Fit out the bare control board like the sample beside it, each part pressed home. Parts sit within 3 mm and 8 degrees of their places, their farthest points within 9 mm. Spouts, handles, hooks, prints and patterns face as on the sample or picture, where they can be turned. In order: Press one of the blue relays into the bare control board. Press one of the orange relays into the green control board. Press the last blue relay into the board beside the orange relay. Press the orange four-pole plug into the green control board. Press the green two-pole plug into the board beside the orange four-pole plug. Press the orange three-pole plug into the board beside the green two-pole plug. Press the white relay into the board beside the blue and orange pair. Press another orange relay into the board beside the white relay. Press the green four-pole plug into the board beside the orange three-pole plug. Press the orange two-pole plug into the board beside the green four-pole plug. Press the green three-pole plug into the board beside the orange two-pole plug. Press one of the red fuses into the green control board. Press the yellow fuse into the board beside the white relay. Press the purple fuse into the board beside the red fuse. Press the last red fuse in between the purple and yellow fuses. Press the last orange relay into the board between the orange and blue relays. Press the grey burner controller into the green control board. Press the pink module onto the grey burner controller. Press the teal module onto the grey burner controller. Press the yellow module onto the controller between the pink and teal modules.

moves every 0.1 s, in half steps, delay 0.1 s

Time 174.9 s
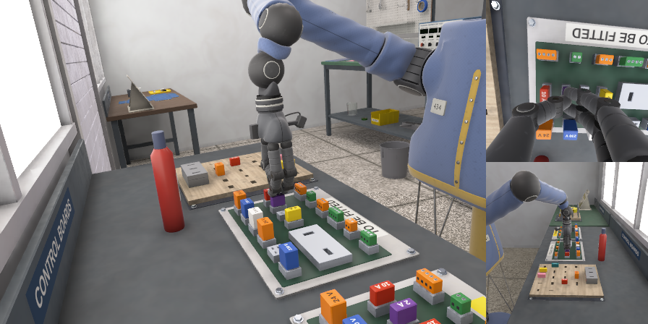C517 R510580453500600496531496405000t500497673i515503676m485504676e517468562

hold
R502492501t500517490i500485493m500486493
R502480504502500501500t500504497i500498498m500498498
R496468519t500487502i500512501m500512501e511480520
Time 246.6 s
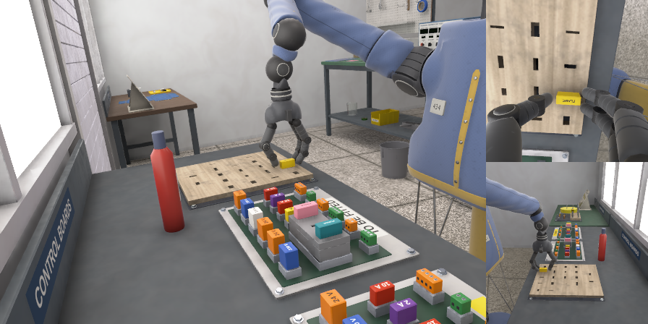C517 R522585524500600500595500530051t500463677i515536678m485536678e538460624

R502496497t500505500i500495500m500495500
hold
Rt500505500i500495500m500495500
Rt500505500i500495500m500495500
Rt500505500i500499500m500495500
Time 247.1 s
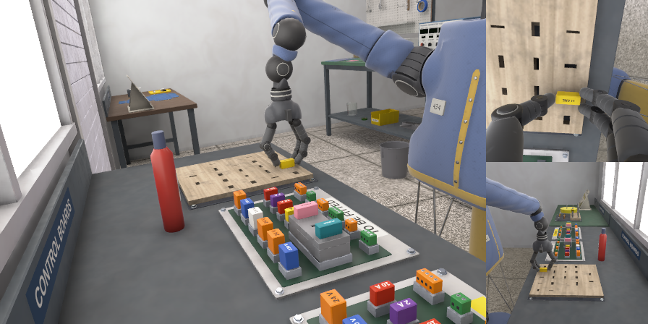C517 R522585523500600500595500530041t500468677i515532678m485531678e538460624

Rt500504499i500496499m500496499
Rt500514495i500488496m500489496
Rt500524491i500480494m500481494
R503494500t500527489i500478493m500479493
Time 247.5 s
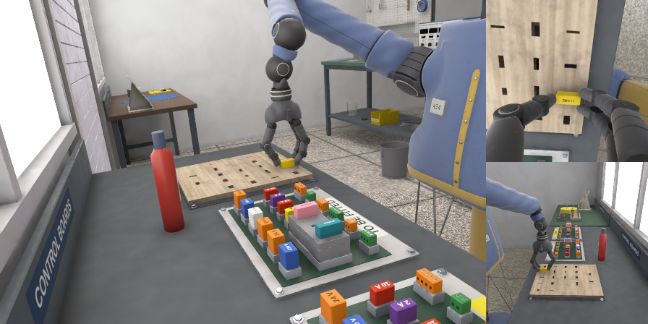C517 R522585523500600500595500530036t500471676i515530678m485529678e538460624

R503486500t500527489i500478493m500478493
R504476498
R504470498i500478493
R501464498
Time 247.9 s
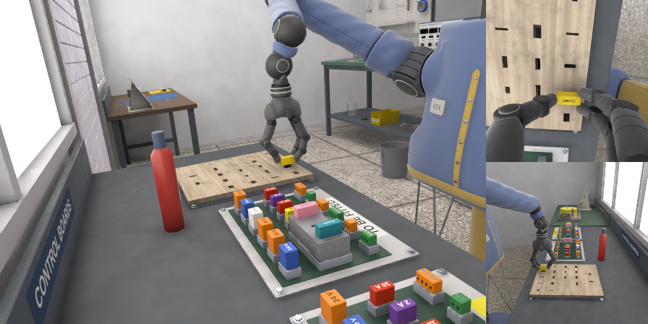C517 R522582523500600500595500530035t500472676i515529678m485528678e539459624

R501456498
R503446500e525478510
R504436498e529472511
R504434476e521468490
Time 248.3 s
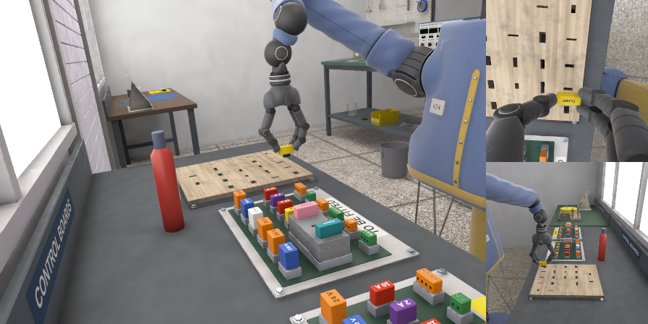C517 R522573524500600500595500530035t500472676i515529678m485528678e542456626

R502442441e500466454
R502462409e482468421
R502480389e470476403
R505496384e466486398
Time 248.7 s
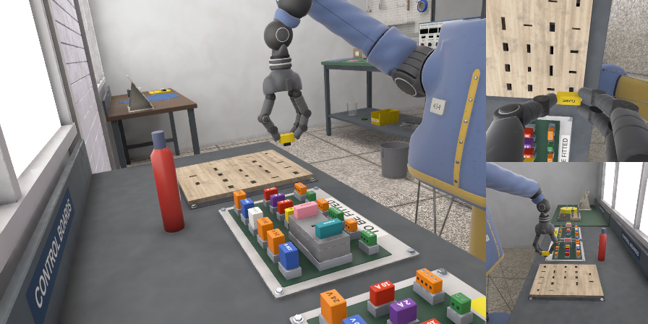C517 R522563510500600500595500530035t500472676i515529678m485528678e544448616

R506498387e469492398
R506498387498498499500e470496399
R505498384e474498397
R505500384e478500395
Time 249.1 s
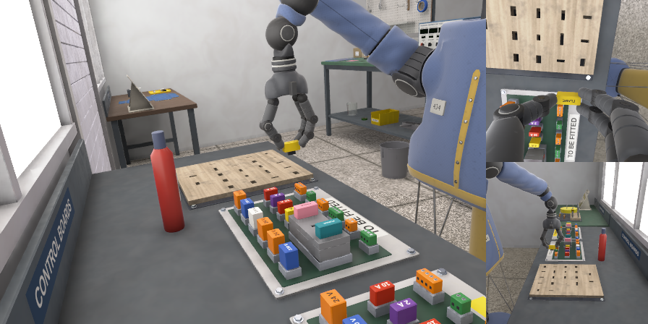C517 R522562486501600501595499531035t500472676i515529678m485528678e537444593

R503498383e481504394
R505498384e484506396
R504498386e490508395
R504498386e494510396
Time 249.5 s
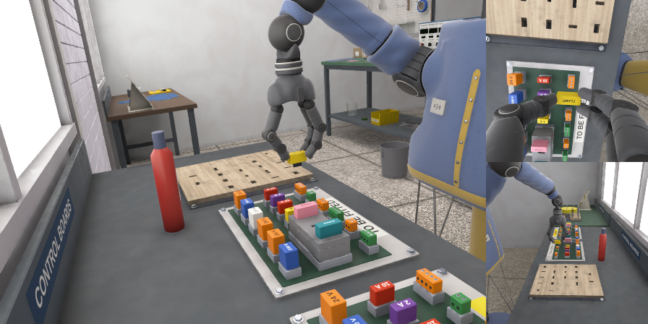C517 R523563462501600501595499531035t500472676i515529678m485528678e534444569

R504498386500500500500e498512394
R505498384e502512392
R505498384e507514395
R506500387e512516396
